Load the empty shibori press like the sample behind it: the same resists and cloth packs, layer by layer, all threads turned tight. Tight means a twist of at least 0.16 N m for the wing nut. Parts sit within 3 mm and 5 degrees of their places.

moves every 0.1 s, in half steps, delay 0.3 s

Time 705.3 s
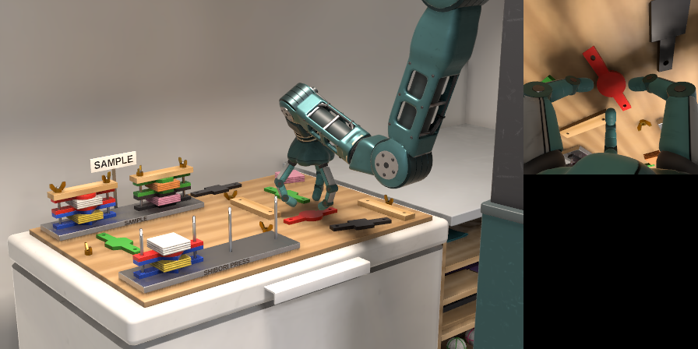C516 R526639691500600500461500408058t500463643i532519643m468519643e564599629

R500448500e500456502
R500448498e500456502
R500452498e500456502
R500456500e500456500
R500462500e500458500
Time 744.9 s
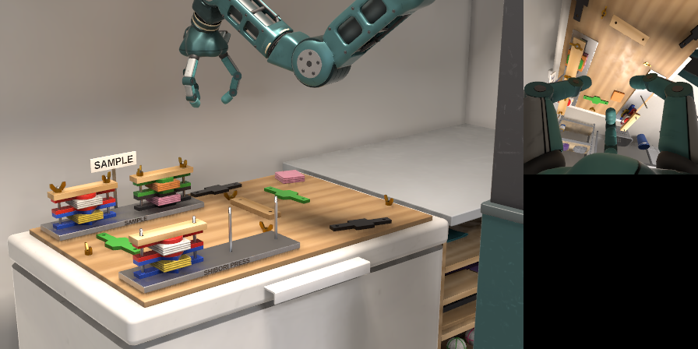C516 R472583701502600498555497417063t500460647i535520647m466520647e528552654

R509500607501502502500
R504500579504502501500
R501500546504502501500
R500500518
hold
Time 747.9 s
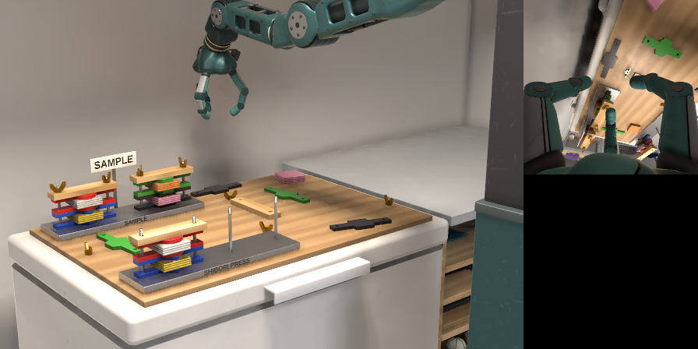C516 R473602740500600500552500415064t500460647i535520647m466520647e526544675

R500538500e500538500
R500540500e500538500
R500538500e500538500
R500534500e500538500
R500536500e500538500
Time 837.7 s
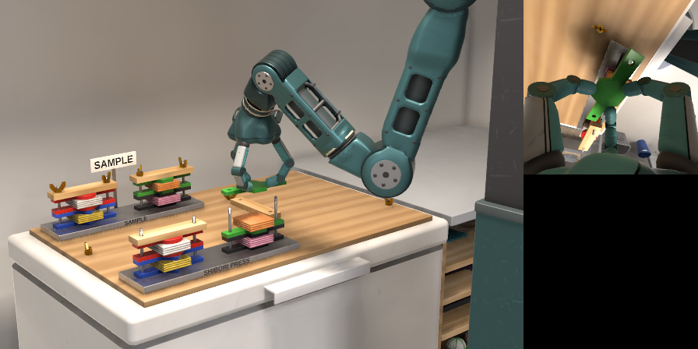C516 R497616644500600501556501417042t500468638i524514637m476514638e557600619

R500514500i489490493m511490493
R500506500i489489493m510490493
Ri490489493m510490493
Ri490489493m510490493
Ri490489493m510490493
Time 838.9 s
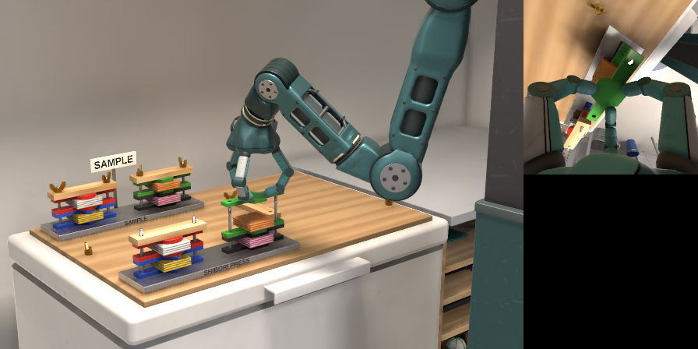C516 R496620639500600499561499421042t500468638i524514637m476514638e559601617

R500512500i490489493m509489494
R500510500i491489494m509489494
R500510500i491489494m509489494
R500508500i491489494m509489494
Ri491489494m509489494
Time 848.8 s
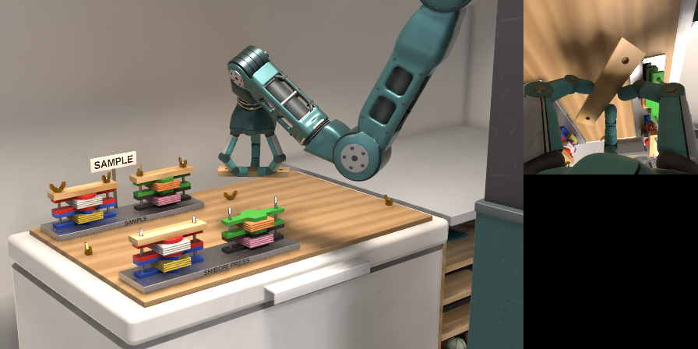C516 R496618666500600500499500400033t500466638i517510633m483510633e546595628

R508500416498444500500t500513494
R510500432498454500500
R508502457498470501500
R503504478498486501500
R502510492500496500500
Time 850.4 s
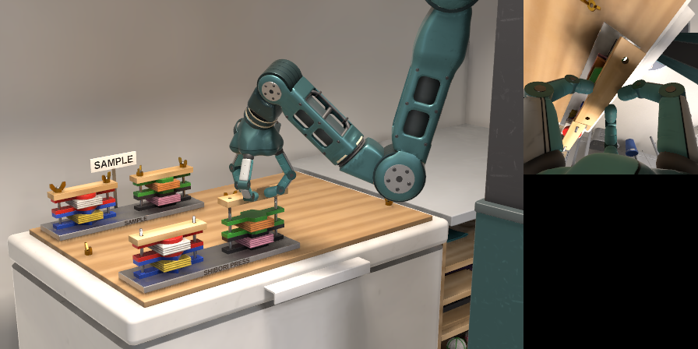C516 R498620637502600498561497421033t500466638i517510633m483510633e561601617

R500512500
R500512500
R500512500
R500512500t500513495i496498497
R500508500
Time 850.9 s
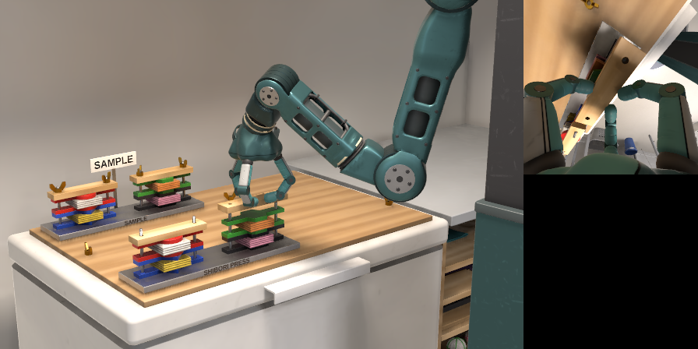C516 R498623638503600497561495421033t500466638i517510633m483510633e561601617

R500504500
hold
hold
R500504500
R500510500
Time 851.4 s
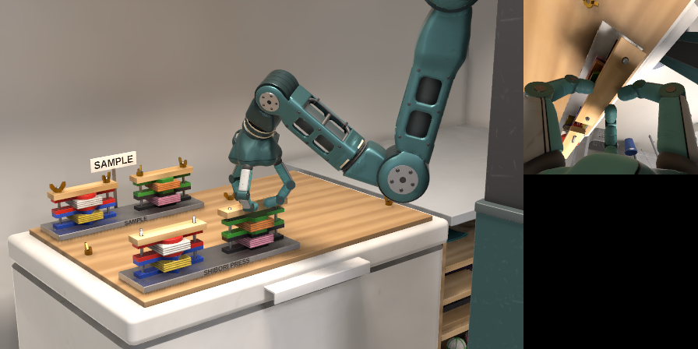C516 R498625638503600497561495421033t500466639i517510633m483510633e563602617

R500512500
R500508500
R500504500
hold
hold
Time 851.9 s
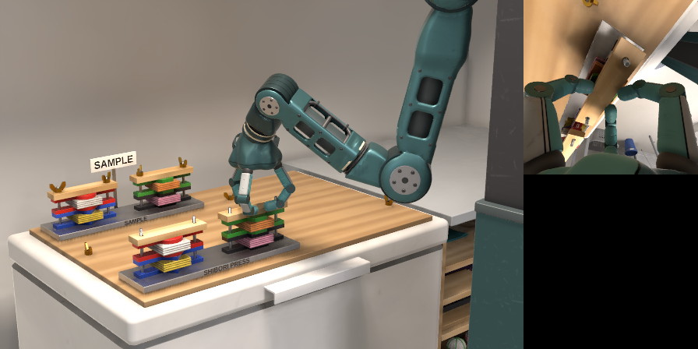C516 R498627638503600497561495421033t500466639i517510633m483510633e564602617

hold
Rt500507497i498499498m502498498
R500500500t500499500i499500500m501500500
Rt500499501i501500500m499501500
Rt500499502i502501500m498501500
Rt500498504i503502500m497502500
Rt500497505i503502500m497502500
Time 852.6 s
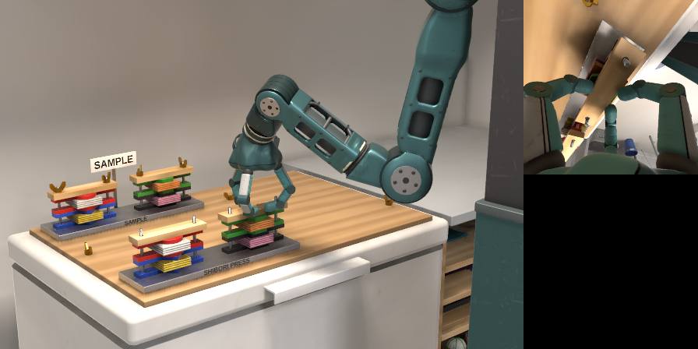C516 R498628638503600497561496421034t500464639i517510633m483510633e564602617

Rt500491510i511506508m489507508
Rt500491509i512507510m488507510
Rt500492507i510506509
R500510500t500494504m495503504
hold
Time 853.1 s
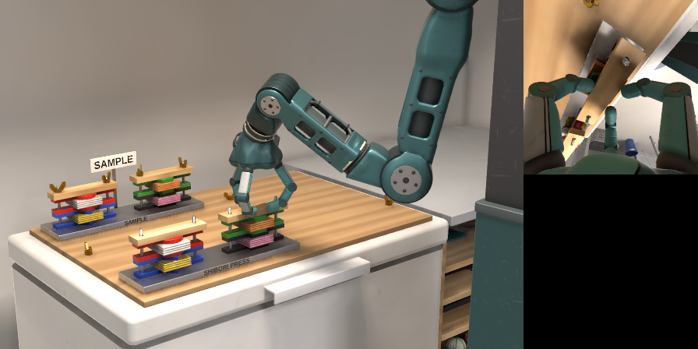C516 R498626638502600497561497421045t500465643i525514637m475514637e564602617

Rt500497501i501501501
Rt500494501
Rt500495500
hold
R500506500t500495502
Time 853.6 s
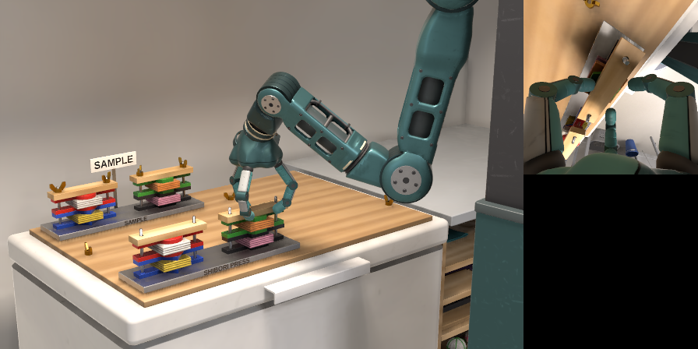C516 R498626638502600498561497421056t500466644i532519644m468519643e564602616

R500502500
R500498500t500496503
R499490504t500497503
R498478510t500498503
R491462529t500499502
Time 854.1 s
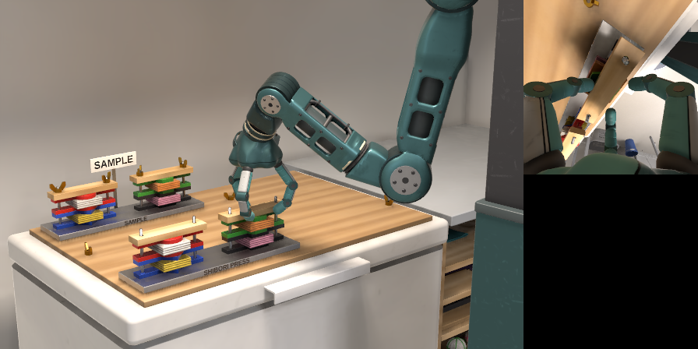C516 R498626637502600497561496421058t500463644i532519644m468519643e563602617

R485448556500502500500
R480452586t500500499
R478474610502502500500t500502497
R479492622502504500500
R483498625t500501498
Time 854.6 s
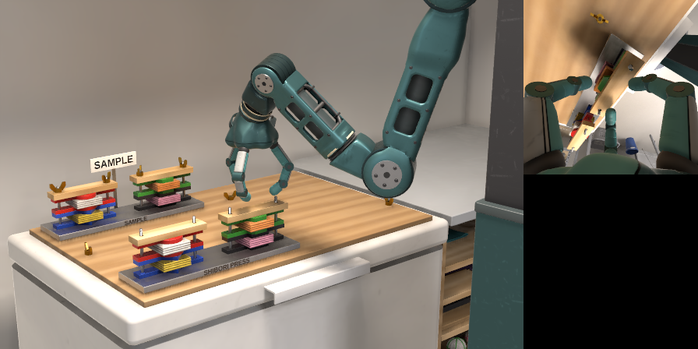C516 R495616648503600497561496421059t500461647i532519644m468519644e554599622

R484500628503504503500
R480500629
R477500630503504503500
R475502632
R475514630503504503500
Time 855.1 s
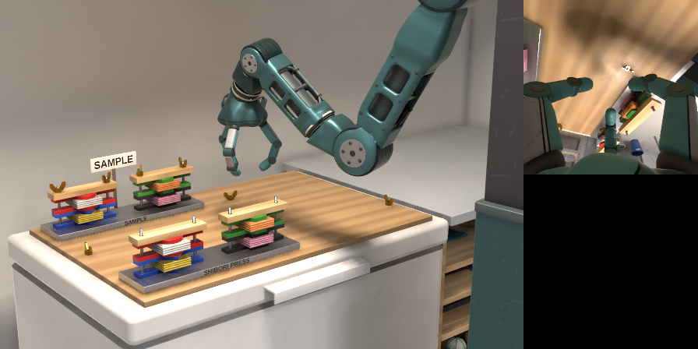C516 R490615681502600498558497419058t500462644i532519644m468519644e545593637

R476530628
R479552612503502503500
R482576592503502503500
R487588563
R492584533
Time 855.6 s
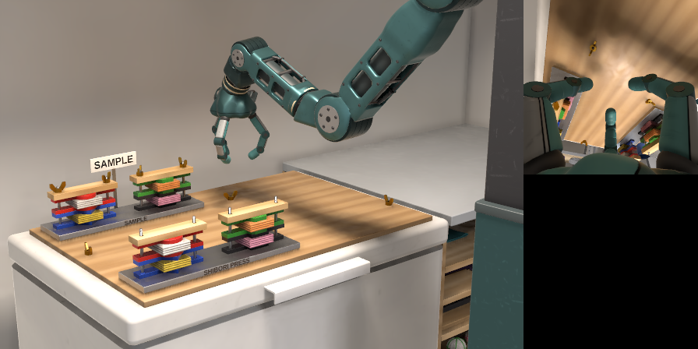C516 R484619712501600498556498417058t500462644i532519644m468519644e539583652

R495564511
R498540501
R498518500
hold
hold
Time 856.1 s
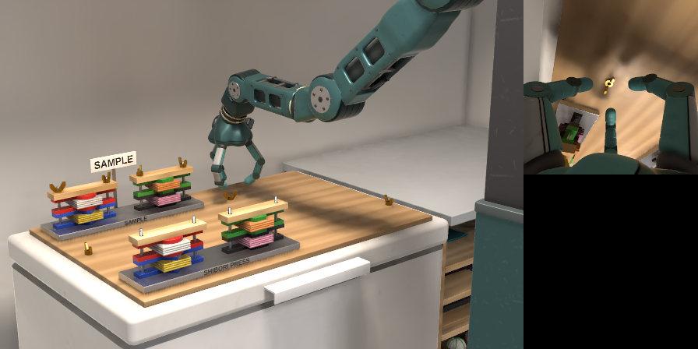C516 R482639724500600499556499417058t500462644i532519644m468519644e536575661

hold
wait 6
R500502498t500501498i499499497m502499497
R500506498t500508493i494496493m506496493
R500508498t500512493i490494493m510494494
R500510500
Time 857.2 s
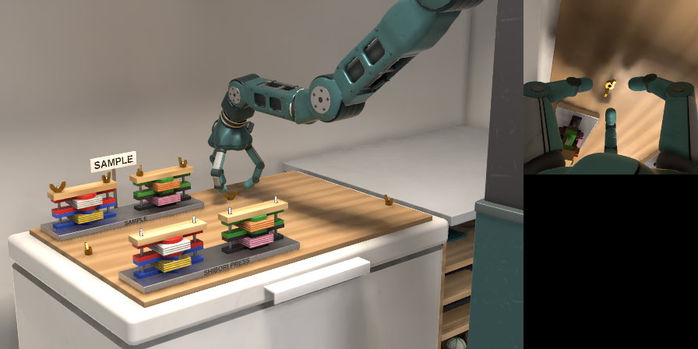C516 R482639724500600500556500417058t500463644i532519643m468518643e536576661

R500512500502502500500i498499498m502499498
R500512500t500501500i499499499m501499499
R500512498500500500500t500493504i495497498m505497498
R500510500t500491503i499499500m501499500
R500512500t500500498i499499500
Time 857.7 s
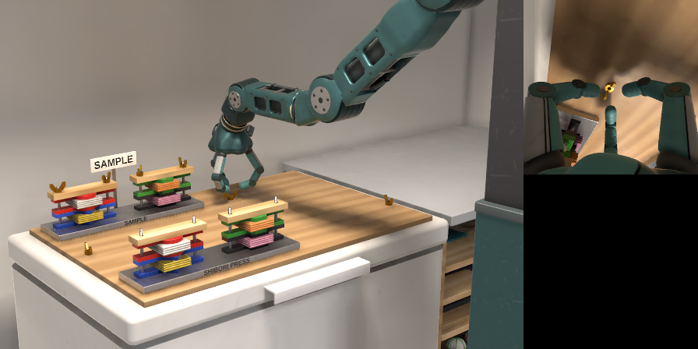C516 R482642723500600500555500417037t500474637i524514637m477513637e536576660

R500512500t500506497m499501501
R500512502
R500512500
R500512500
R500508500
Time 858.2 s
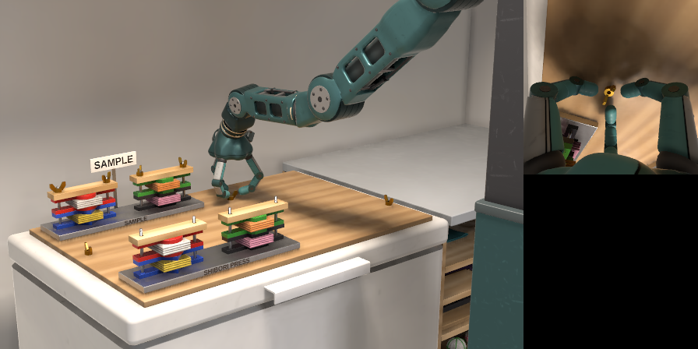C516 R482645723500600500555500417034t500474637i521512636m478513637e536575661

hold
R500500500
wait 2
Rt500505500i496498501m505497500
R500502500
Ri496498500
Rt500503500i495497500m505497500
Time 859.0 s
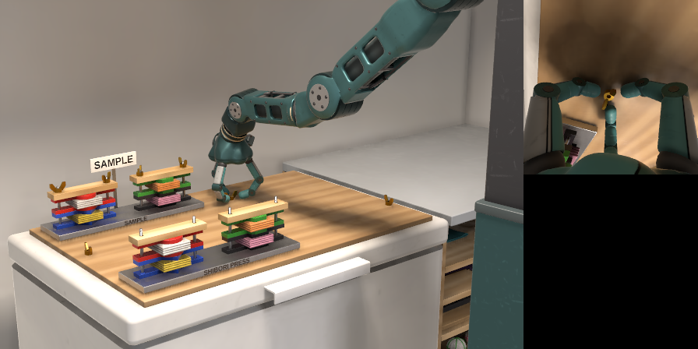C516 R482647723500600500555500417033t500475637i521512636m478513637e536575661

Rt500503500i495497500m505497500
Rt500504500m505497500
Rt500504500i495497500m505497500
Rt500504500i495497500m505497500
Rt500499500i495497500m501500500
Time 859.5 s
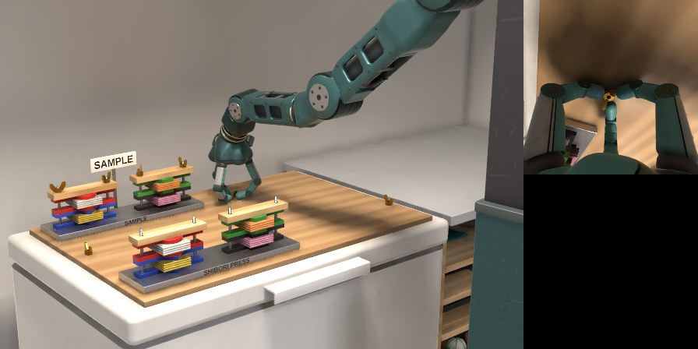C516 R482647723500600500555500417018t500481637i515508637m486508637e536575661

R500500500i495497499m500500499
Rt500505496i494496494m507496494
Rt500511493i489494490m513492490
Rt500511493m513492490
Rt500510494
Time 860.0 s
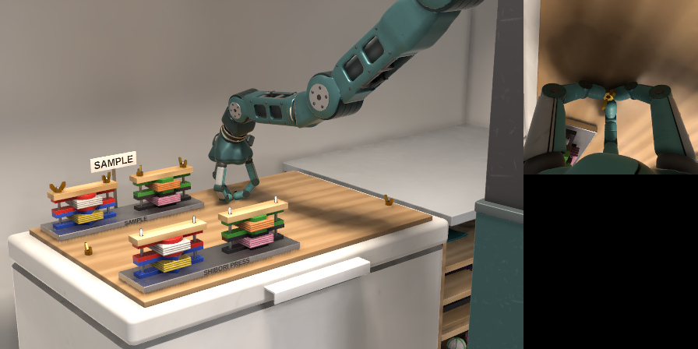C516 R482647723500600500555500417011t500483637i509505637m489506637e536575661

Rm512492491
Rm512492491
Rt500511494m513492491
Rm513491490
R500500500t500511493i490494491m513491489
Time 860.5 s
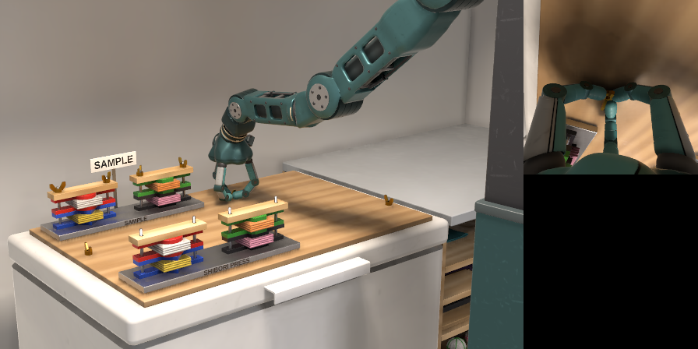C516 R482647723500600500555500417009t500484636i509505636m489506636e535575661

R500492500i489493491m514491489e498488501
R500476500t500512492m514491488e498472501
R500458502i489493490m514490488e500458502
R500446500i488493490m514490488e500456498
R500440498t500512491m515490487e502458499
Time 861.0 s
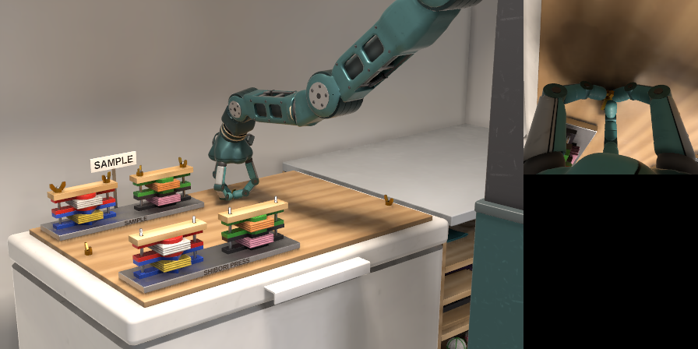C516 R482645723500600500555500417009t500484637i509505636m490506637e535572661

R500448498t500513491i488492489m515489487e500456498
R500454500i488492489m515489487e500454502
R500464500i487492489m515489486e497452503
R500476500m515489486e497458503
Rt500514490i487492488m516488485e497480503
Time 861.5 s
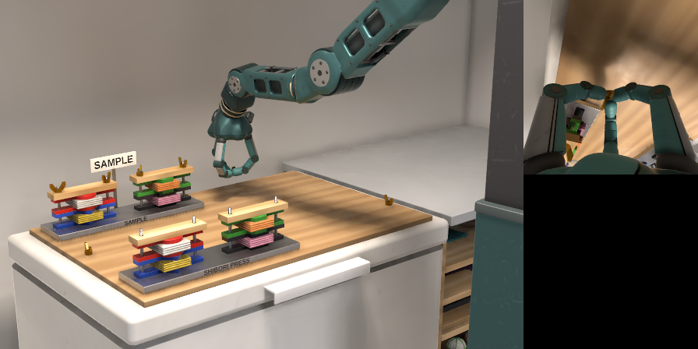C516 R482631723500600500555500417009t500484637i509505636m490506637e536560661

R500500500i487492488m516488485
Ri487491488m516488485
Rm516488485
Rm516488485
R501490496m516488485
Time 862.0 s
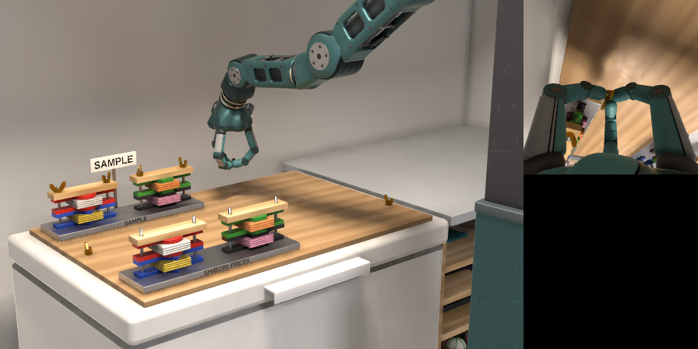C516 R482628723500600500555500417009t500484637i509505636m490506637e535555661

R504476491i487491488m516488485
R508460473500504500500i487491488m516488485
R516450448500508500500i487491488m516487485
R524452426500510500500i487491488m516487485
R535472397498514500500i487491488m515487485
R542490376499516498500t500514489m515487485
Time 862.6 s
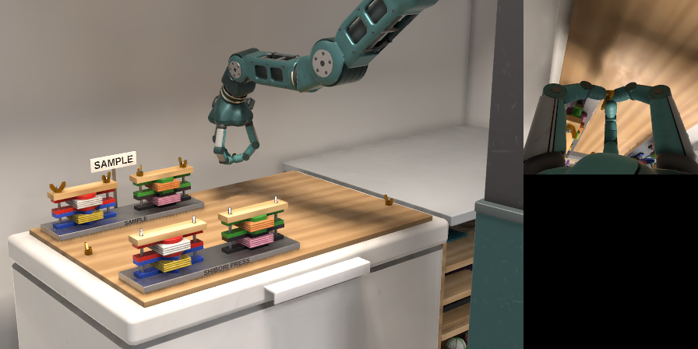C516 R483623720500600501554501416009t500484637i509505636m490506637e539563655

R546500367499518498500i487491489m515487485
R544500367499520498500i487491489m515487485
R542502368498520500500i487492489m515487485
R542502368498518500500i487492489m515487485
R542502368499518498500i487492489m515487485
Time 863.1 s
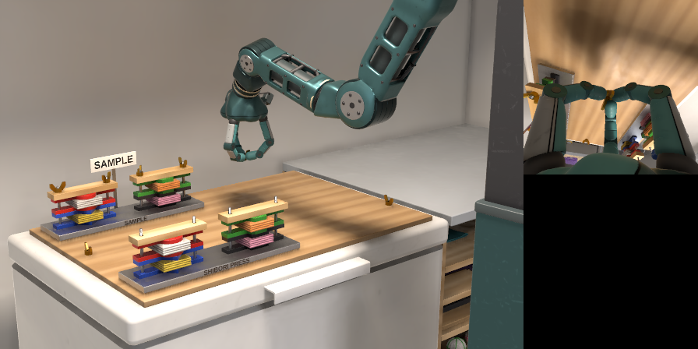C516 R493617691500600501542501409009t500484637i509505636m490506637e553578633

R540502376499518498500i488492489m515487485
R536502391498516500500i488492489m515487485
R531502415496512499500i488492489m515487485
R520502449i488492489m515487485
R510506476i488492489m515487485
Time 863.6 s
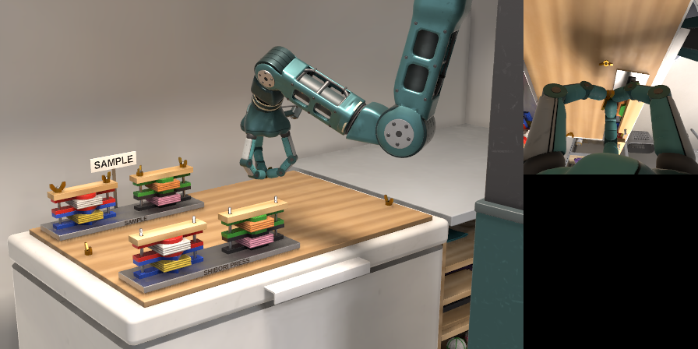C516 R503617660500600501528501404009t500484637i509505636m490506637e565583620

R502514492i488492489m515486484
R499518498i488492489m515486484
Ri488492490m515486485
Ri488492490m515486485
R500500500500502500500i488492490m515486485
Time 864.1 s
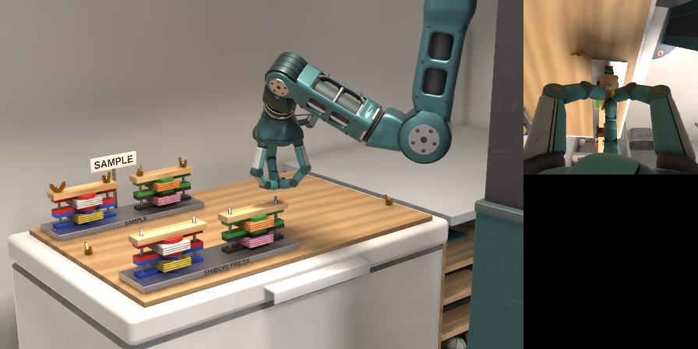C516 R508619648500600500523500403009t500484637i509505636m490506637e572584616

Ri488492490m515486485
R500500500i488492490m515486485
Ri489492490m515486485
R500504500503502505500i489492490m515486485
R498506500504504509500i489492490m515486484
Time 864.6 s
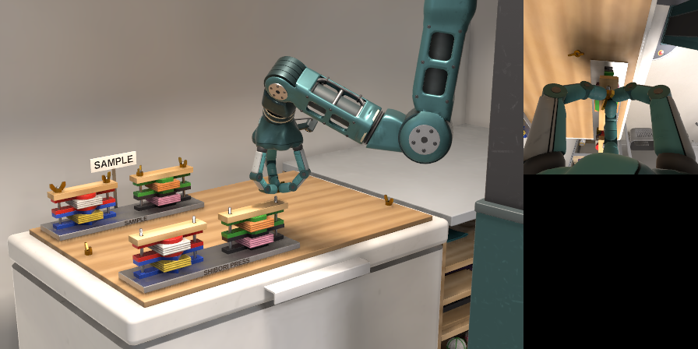C516 R508620648500600500522499402009t500484637i509505636m490506637e572584616

R500508498i489492490m515486484
R500510500i489492491m515486485
R500512500i489492491m515486485
R500510500i489492491m515486485
R500510500i489492490m515486484
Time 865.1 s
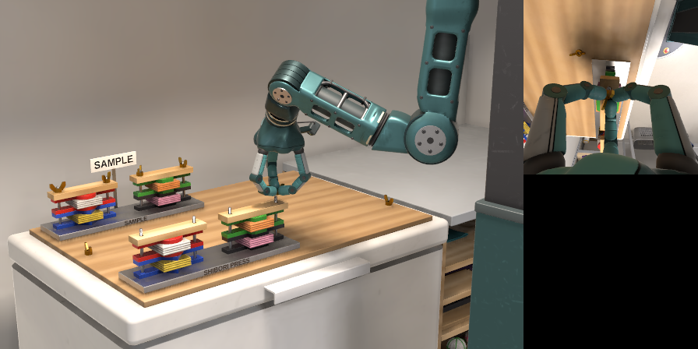C516 R507621648496600501520502402009t500484637i509505636m490506637e574584615

R500508500i489492490m515486484
Ri489492491m515486485
Ri489492490m515486484
Ri489492491m515485484
Ri489492491m515485484
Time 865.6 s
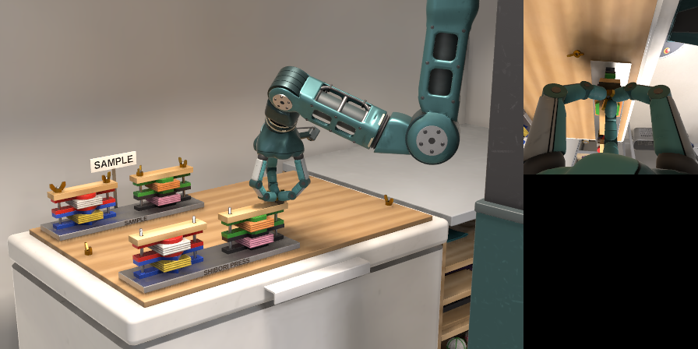C516 R507624648496600501520502402009t500484637i509505636m490506637e575584615

R502500500500506500500i490492491m515485484
R500502500500524500500i490492491m515485484
R500502500500540500500i490492491m515485484
R500500500500548500500i490492491m515485484
R500502500500542500500i490492491m515485484
R500502500500524500500i490492491m515485484
Ri490492491m515485484
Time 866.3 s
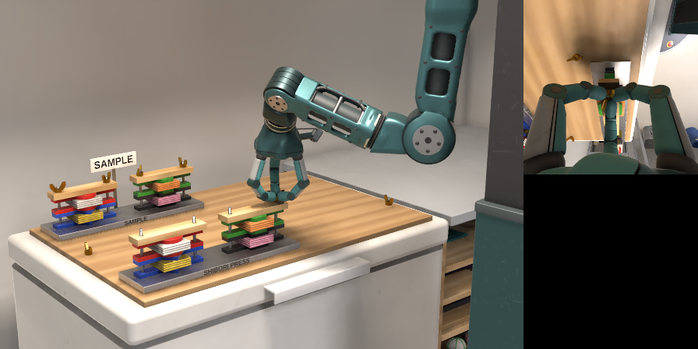C516 R507624648496600502501502400009t500484637i509505636m490506637e571584616

Ri490492491m515485484
Ri490492491m515485484
R502500500t500510493i493495495m511491491
Rt500502499i498499499m503497498
R502498500t500499500i501500500m499500500
